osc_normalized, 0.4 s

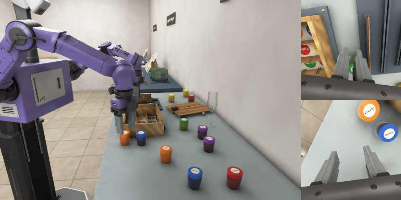R 581 -140 109, 0 0 -100, 40 92 0, 51. L 471 300 105, 1 0 -100, -5 100 0, 14. Base. Camera 857 -769 434, -26 92 -30, 96 27 -1

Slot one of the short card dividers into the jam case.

[0.000, 0.000, 0.000, 0.000, 0.000, 0.000, -0.09, -0.123, 0.176, -0.065, -0.004, 0.004, 0.342, 0.70, 0.000, 0.000, 0.000]
